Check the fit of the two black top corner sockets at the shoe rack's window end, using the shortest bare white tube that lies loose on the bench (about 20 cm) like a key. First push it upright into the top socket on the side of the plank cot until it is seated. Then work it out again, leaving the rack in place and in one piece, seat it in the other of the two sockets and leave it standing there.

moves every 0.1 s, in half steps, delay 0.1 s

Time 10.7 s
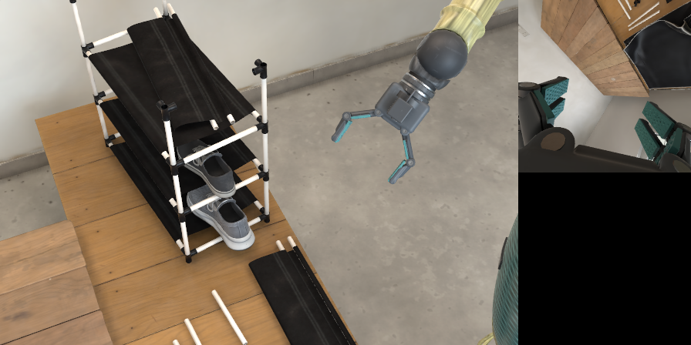C548 R541751479440564452578533447112e648681597

hold
R500504498
R500512500e500514500
R500526500e502530500
R500538500e500540500
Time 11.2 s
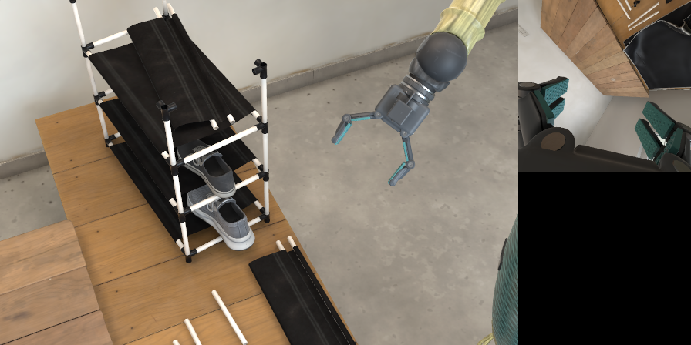C548 R541753479440564452578533447112e647682597

R498548500e496538499
R498548498e497538497
R500546498e498542500
R500542498e500542500
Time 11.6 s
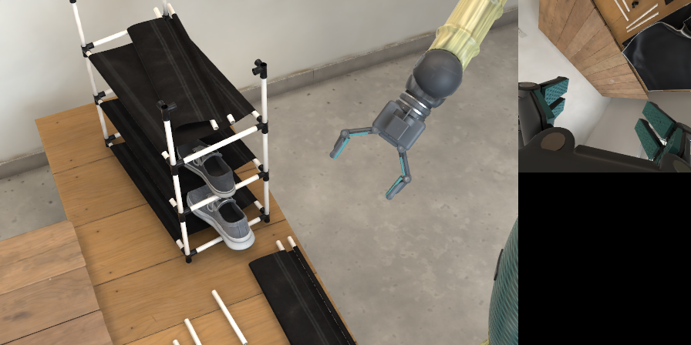C548 R541763479440564452578533447112e647691596

R500542500e500542500
R500540500e500542500
R500538498e502540500
R500540498e500540500
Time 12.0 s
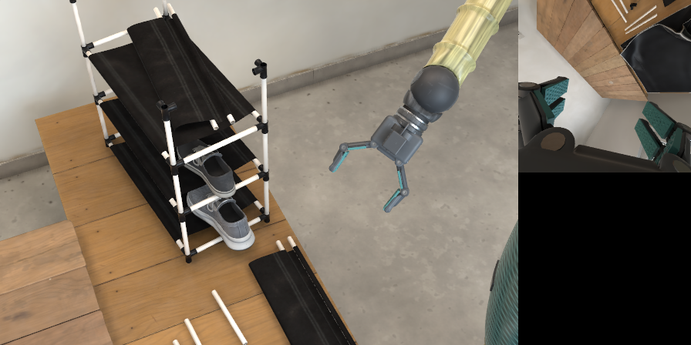C548 R541773479440564452578533447112e647702596

R500540498e500540500
R500540500e500540500
R500540500e500540500
R500538498e500540500
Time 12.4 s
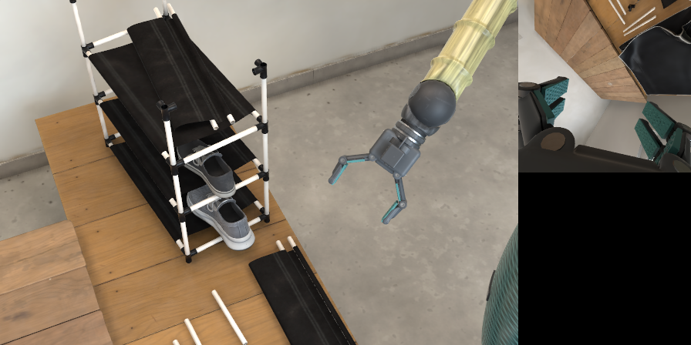C548 R541780479440564452578533447112e647708596

R500536498e502540500
R500530500e504542501
R500518500e504534501
hold
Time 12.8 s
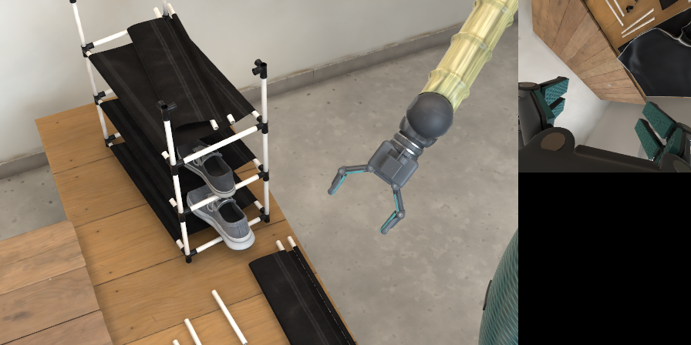C548 R541788479440564452578533447112e648719597

hold
hold
hold
hold
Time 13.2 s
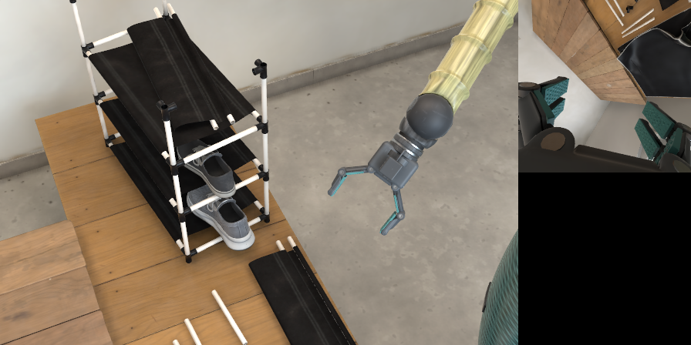C548 R541788479440564452578533447112e648719597

R489508506500504500500
R476516515498508500500
R459528526496516501500
R449540536496524501500
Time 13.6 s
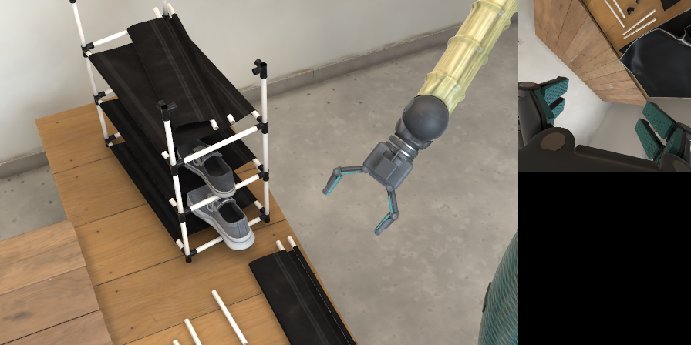C548 R538790482438564454576532444112e647718596

R442550539496530501500e454516504
R440556540494534501500e436544521
R442558540494536501500e429558525
R447556535493538503500e427558523
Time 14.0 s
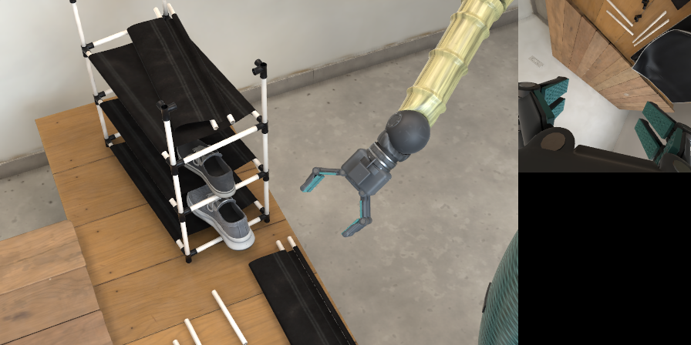C548 R525801491429562466561530427112e637722597

R452556530493538503500
R455556527493538503500
R457558527493538503500
R458558525493538503500
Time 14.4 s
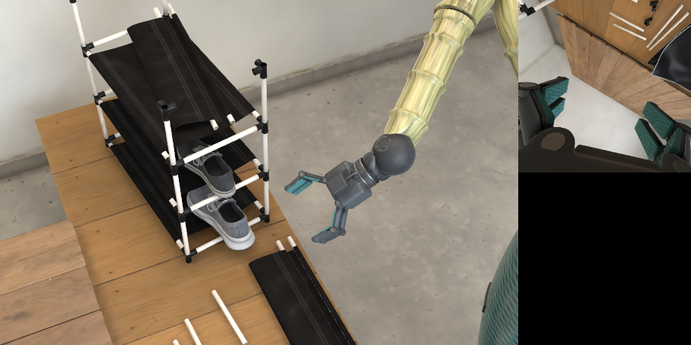C548 R516813498421560483539526411112e622733601

R460558524493538503500
R462558522493536503500
R464560523493536503500
R466560523494538501497
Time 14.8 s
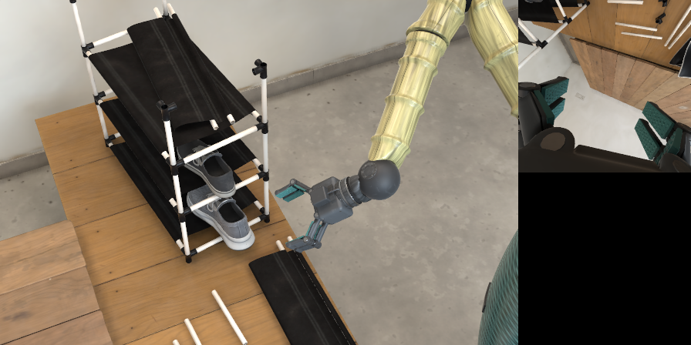C548 R507825504419558502513521403112e607742600

R467562519494538501500
R467562519493538503493
R469566520493538503500
R471566520494538501495
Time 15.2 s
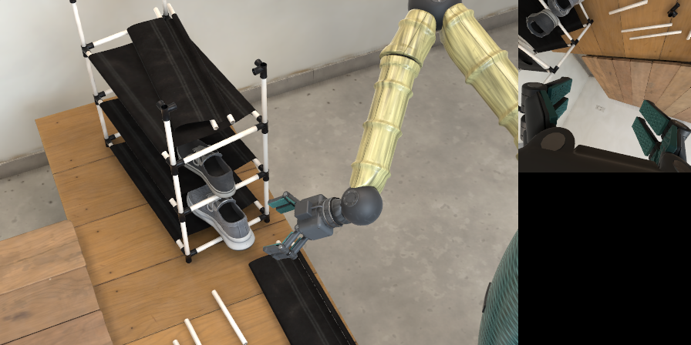C548 R500839509421558521486516402105e591751595

R471568520494538501500
R471568518494536501493
R471572518494536501500
R471574518494536501493
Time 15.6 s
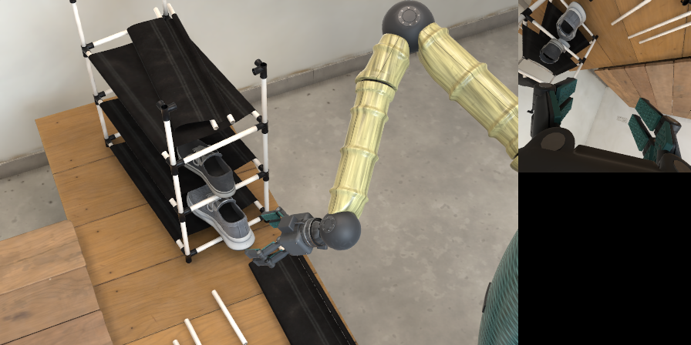C548 R493855514430559540456510411094e574765588

R471576518494536499500
R473576519491536496492
R474574517487534493500
R474574517486532491492
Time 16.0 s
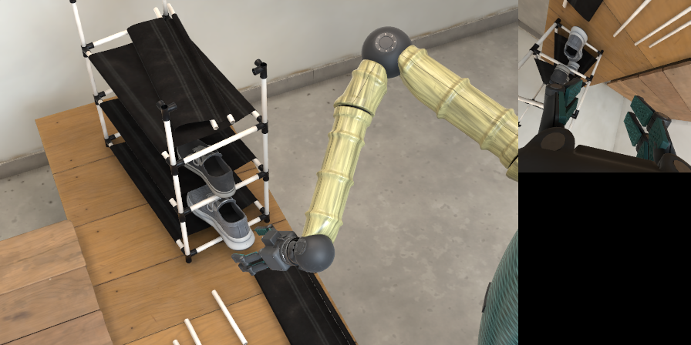C548 R488870518442563552437506423080e566775584

R476574515482530488500
R478576516480528487493
R478572516478524487500
R481572514475522484493
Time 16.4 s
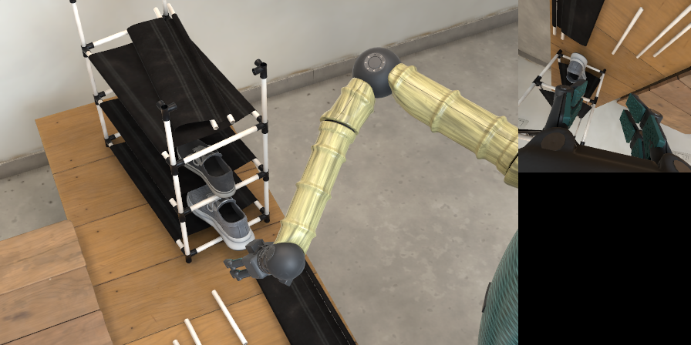C548 R482886522460574554421503438067e562788581

R479572514472522486500
R481576514472518486493
R481580514471512483500
R478584516469506483494
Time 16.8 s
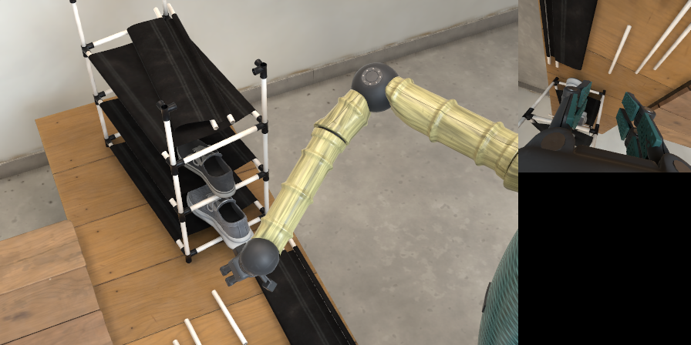C548 R478902525477588542413501450054e562800582

R478588518467502482500
R478592518467500482497
R478598518469498483500e513580499
R478600518470498485500
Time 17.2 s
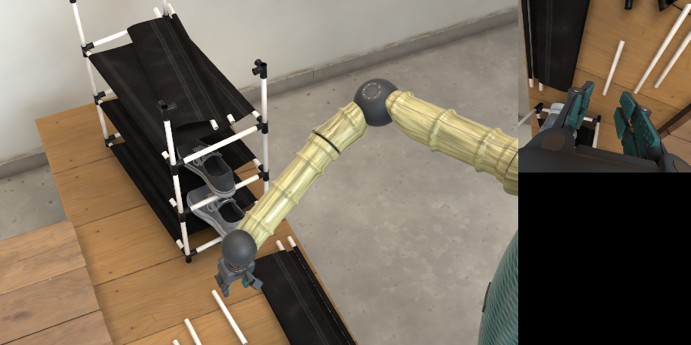C548 R472925530492598517412501452045e565818583

R479602520472500488500
R479598520478500489500
R484590519487498493500
R486578519494498499500
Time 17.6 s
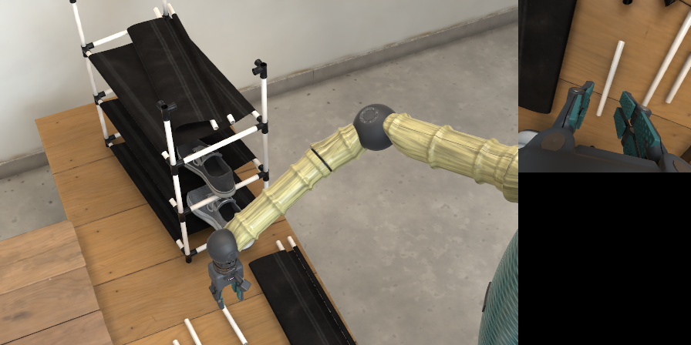C548 R468946535501600501412501452045e564834578

R489558514
R494540511
R497518505
R500506500
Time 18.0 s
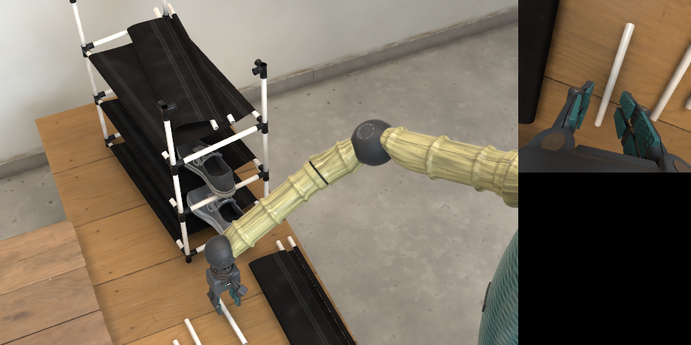C548 R467955537500600500412500452045e564839574

hold
R500500498500500500500
R500500500
R497500503
R493502505
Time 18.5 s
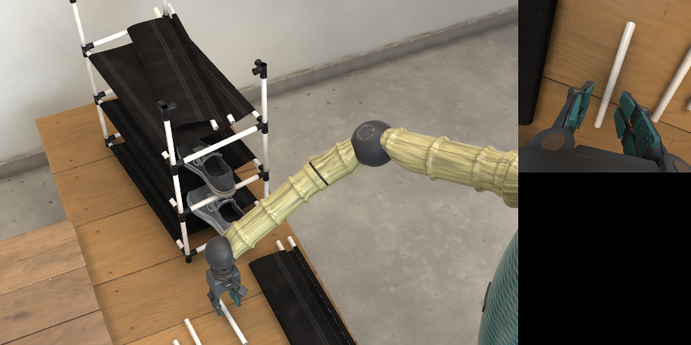C548 R467956537500600500412500452045e564840574

R491504504
R491504504
R492504507
R492506507
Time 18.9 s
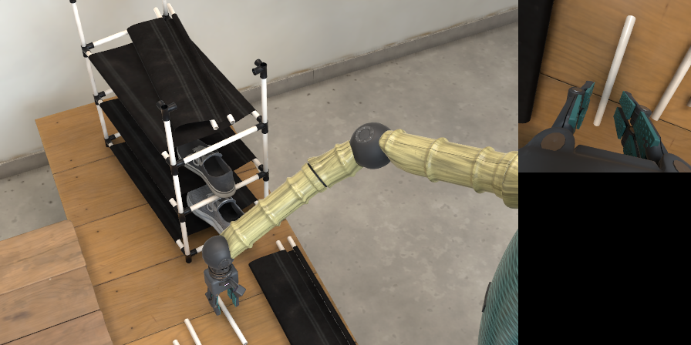C548 R465956538500600500412500452045e563840573

R493506505
R493506503
R496506501
R498506500
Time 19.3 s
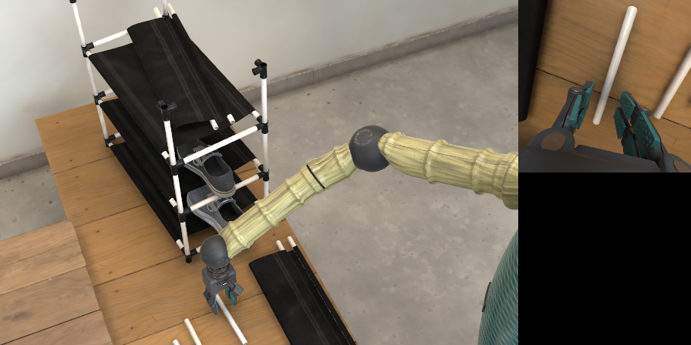C548 R464958540500600500412500452045e562842571

R498508500
R498508500
R500508500
R500508500
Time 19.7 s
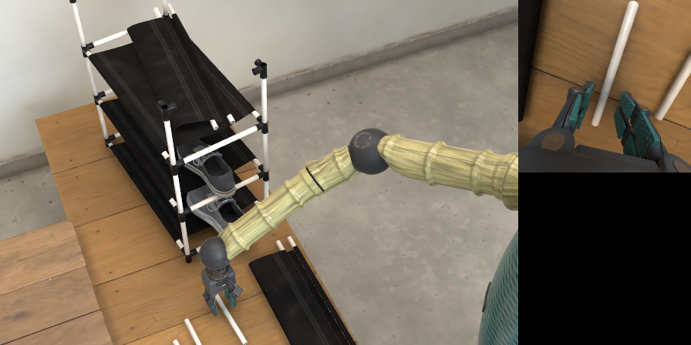C548 R463960540500600500412500452045e562843570

R500510500
R500510500
R502508500
R502508500
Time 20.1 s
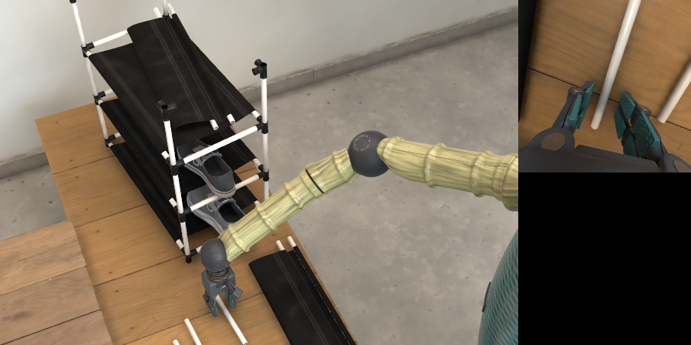C548 R463962540500600500412500452045e562844569

R500508500
R500510500
R500508500
R500500500
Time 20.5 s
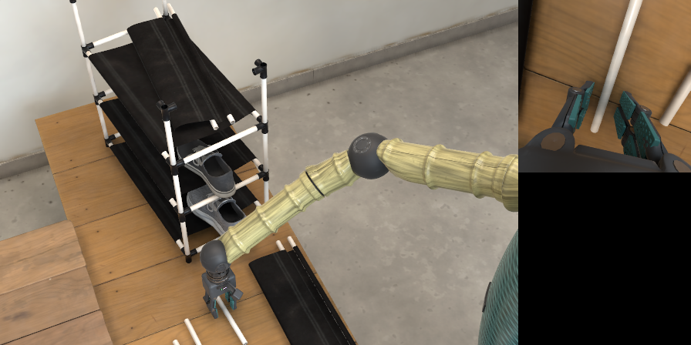C548 R463963540500600500412500452046e562845569

hold
hold
hold
hold
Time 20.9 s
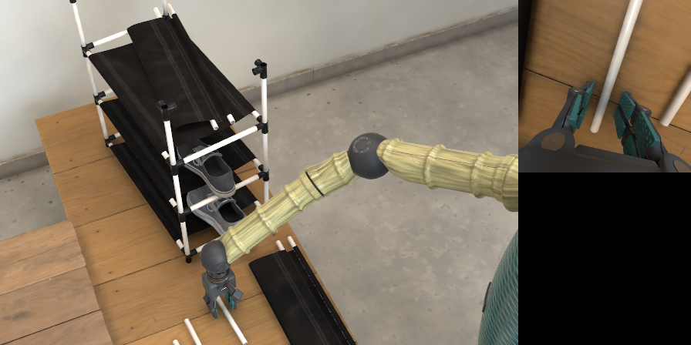C548 R463963540500600500412500452046e562845569

hold
R500500500500500500471
hold
hold
R500500500
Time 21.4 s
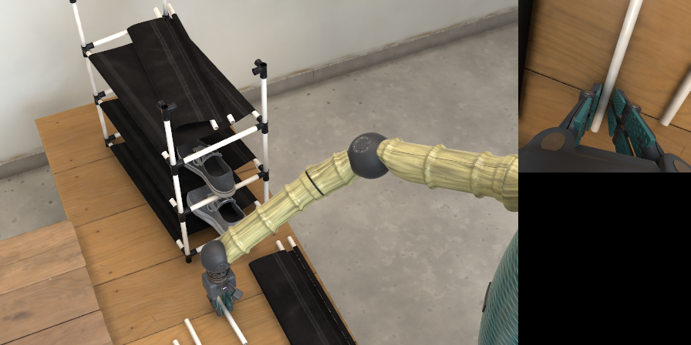C548 R463963540500600500412501452017e562845569

R500498500498500502491
R500498500500500502483
R500500500500500500500
hold
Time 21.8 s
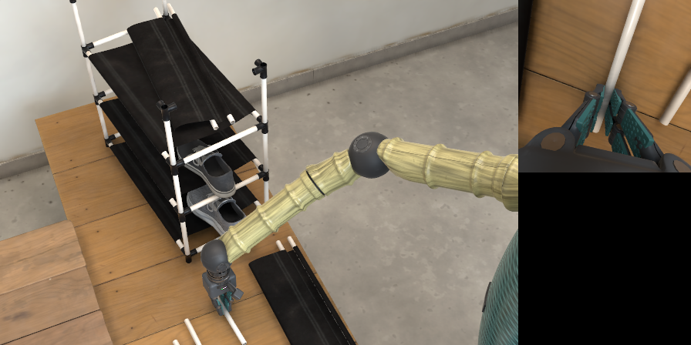C548 R463963540500600500412500452013e562845569

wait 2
R500496500
R500486500
R500470500
R500450500
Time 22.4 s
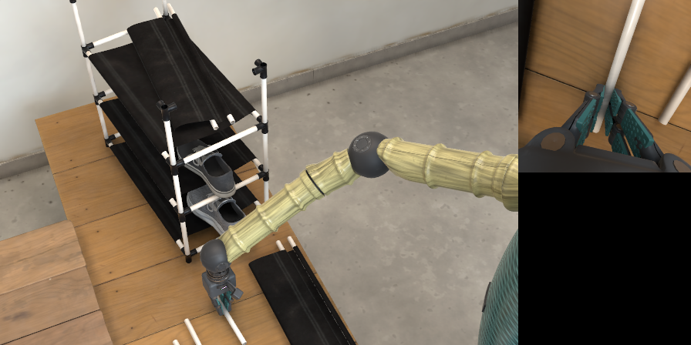C548 R463962540500600500412500452013e562844570

R500440500
R500434500
R500442500
R498456500
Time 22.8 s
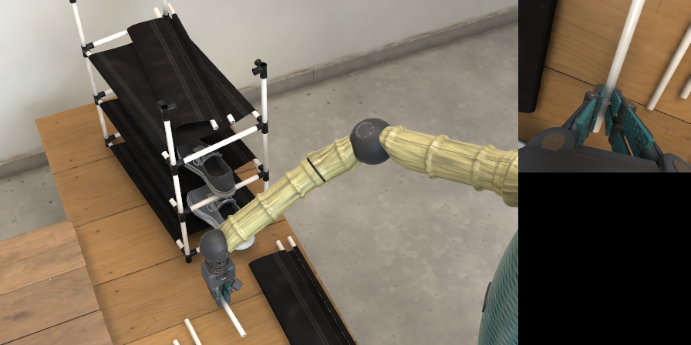C548 R464950540500600500412500452013e563836575

R500474500
hold
hold
hold
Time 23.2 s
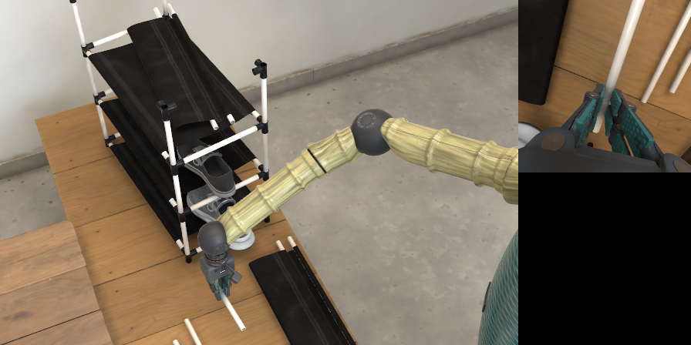C548 R463943540500600500412500452013e563833577

hold
R503484497502496500500
R504464493504492501500
R504440491507486504500
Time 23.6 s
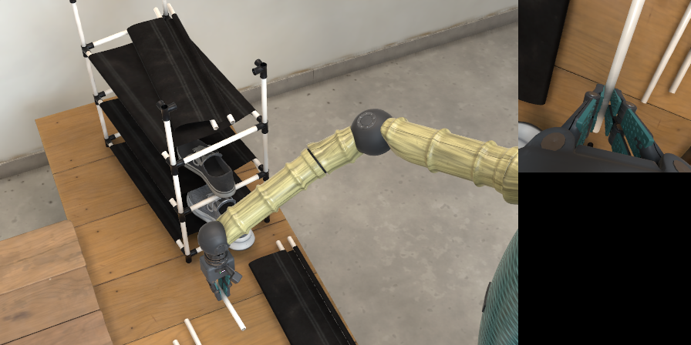C548 R464943539500600500413500451013e563832577

R507424487509480504500
R509408486511472505500e505440524
R509400488513468505500e504438521
R506402491516468503500
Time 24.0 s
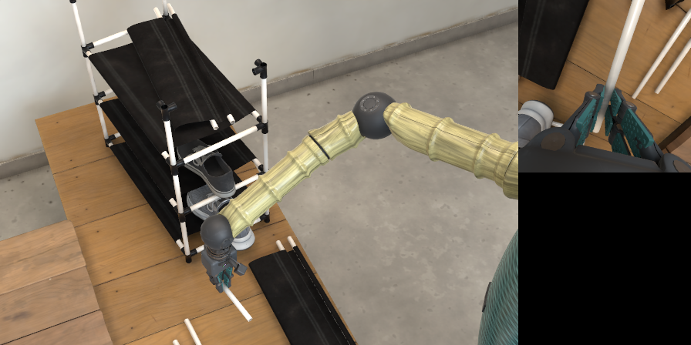C548 R465927537496600507421501439013e564821582

R506406491516466503500
R506412493516466501500
R505418497518466502500
R502422498518466502500
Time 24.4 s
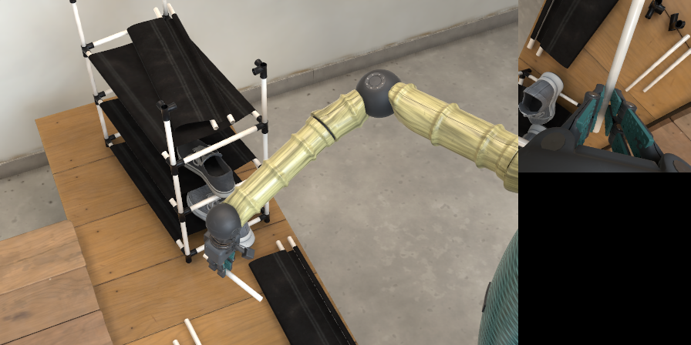C548 R466904535489598518441508420013e565803586

R502424498518468500500e502450502
R500426498518468500500
R500432498518468500500
R500434500521468498500
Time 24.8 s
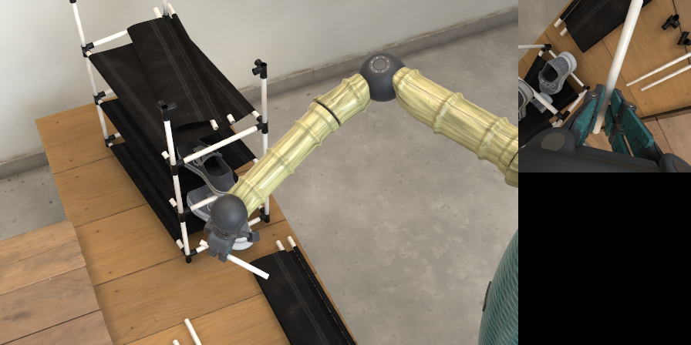C548 R467888535483595527462519409013e566791586

R500434502521468498500
R500434502521468498500
R501436504521470496500
R499438504521470496500
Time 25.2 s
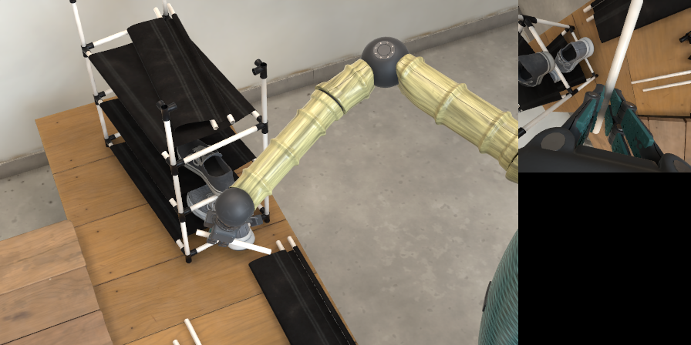C548 R467876535477591536482532407013e566783585

R497440503523470497500
R499442504524470495500
R497442505524472495500e504460491
R497444505524472493500
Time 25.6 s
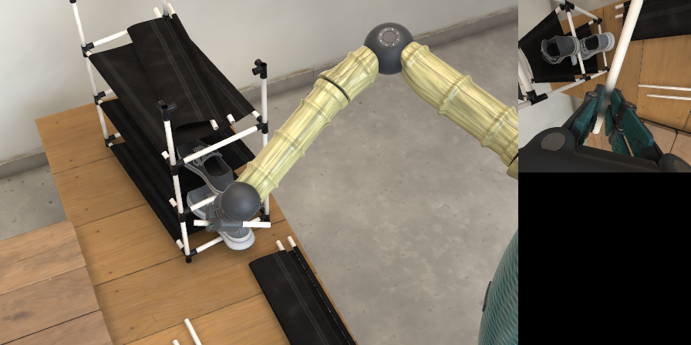C548 R467863536471585544505548412013e567771584

R496446507524472493500
R496446507524472493500
R497446505526474493500
R496448507526474493500
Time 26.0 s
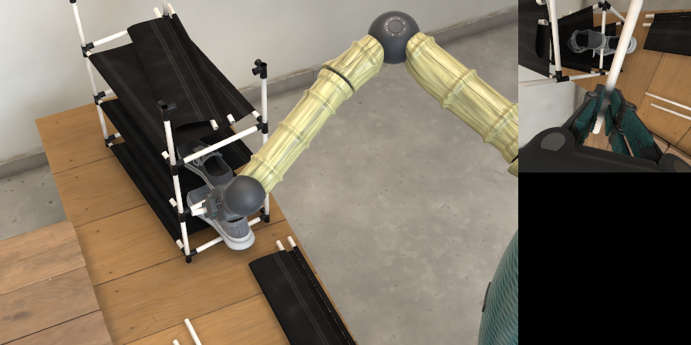C548 R466851538465578552525561425013e569762582

R496448507526474491500
R496450509526476491500
R494450509526476491500
R494452509529476490500
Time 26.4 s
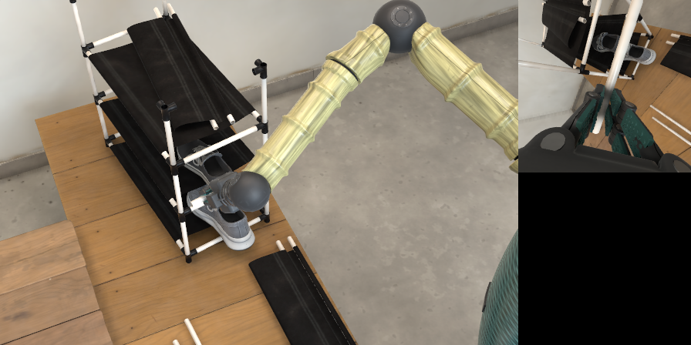C548 R465840539459570559542572444013e570753578

R495452511529478490500e509464488
R494452511529478490500
R494454511529478490500
R494454511529480488500
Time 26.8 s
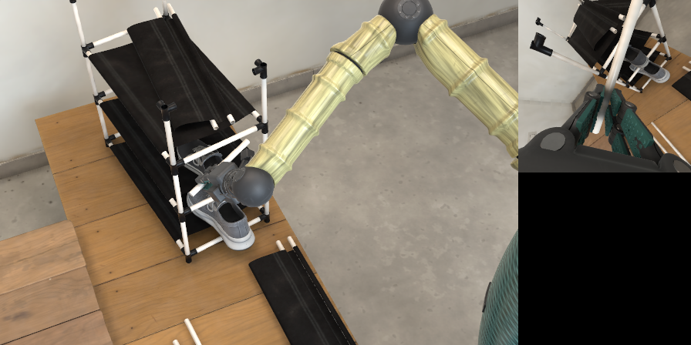C548 R464828542453559565557577472013e572742574

R494456511529482488500
R491456512531482488500
R491458514531482488500
R491458514531482488500
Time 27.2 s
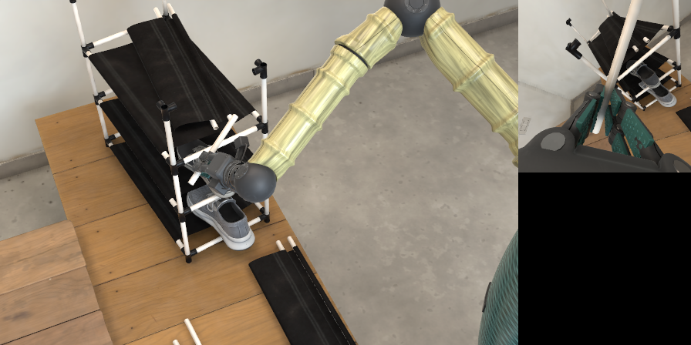C548 R463820545449550570566575494013e574736571

R493458515531482488500
R491458514532484486500
R489460514532486486500e508472481
R488462516532486486500
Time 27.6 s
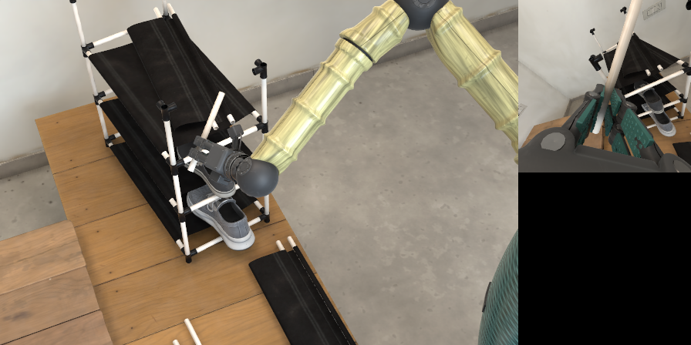C548 R461811548444539573572566520013e576728566

R488464518532486486500
R487462520534488487500
R486464519534490487500
R486466519534490487500
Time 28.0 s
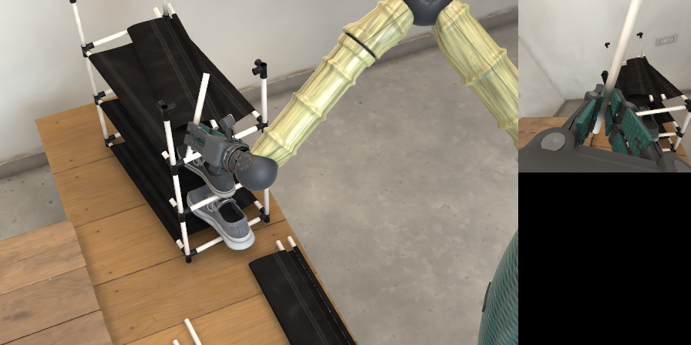C548 R458803552440528575576551542013e577722562

R483468523534490487500
R482470525534492487500
R480472524536494487500
R478474526536494485500
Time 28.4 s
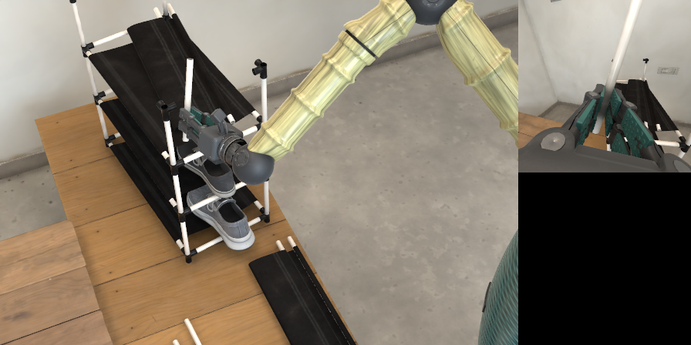C548 R455796557437515576577530557013e577717555

R475478531534494487500
R472484533529496488500e487500483
R472490533525498489500e486506489
R476496527516498493500
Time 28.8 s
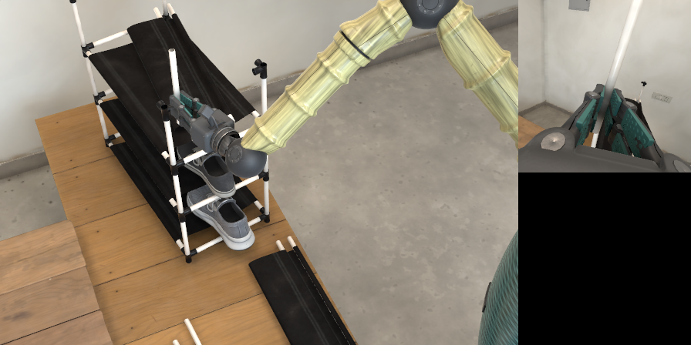C548 R449791564435503576576507564013e575715550

R479500522
R489500512
R497500505
hold
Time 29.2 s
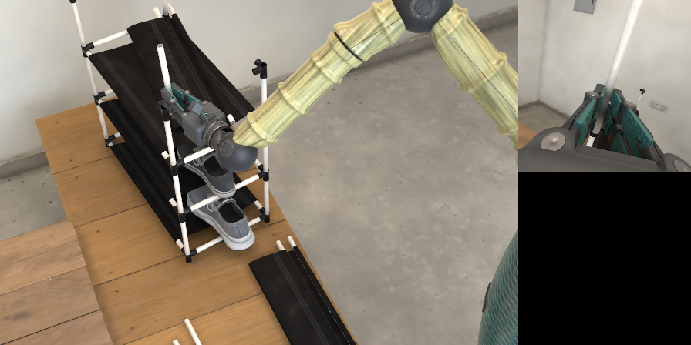C548 R445791569435500576576500565013e573717549

hold
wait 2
R497498503
R494498507
R491500514
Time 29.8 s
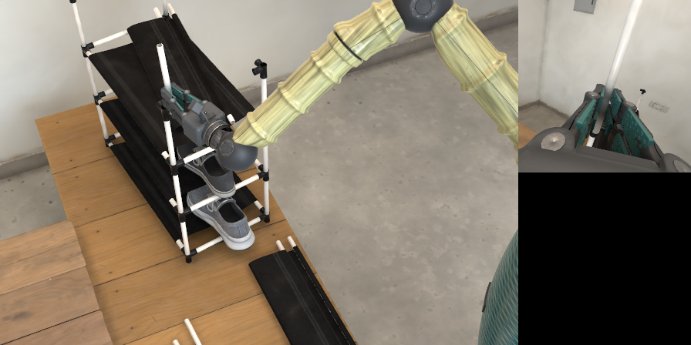C548 R445791569435500576576500565013e573717550

R486500519502500502500
R483500523
R482502525502500502500
R485504521502500502500
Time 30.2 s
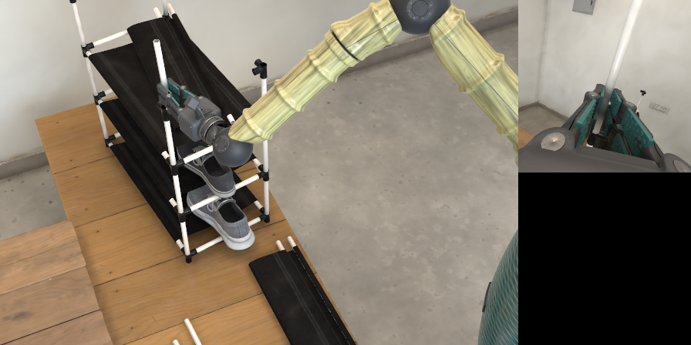C548 R442791574435499576576500565013e572719551

R488506516502500502500
R494508509
R497508503
R500504500
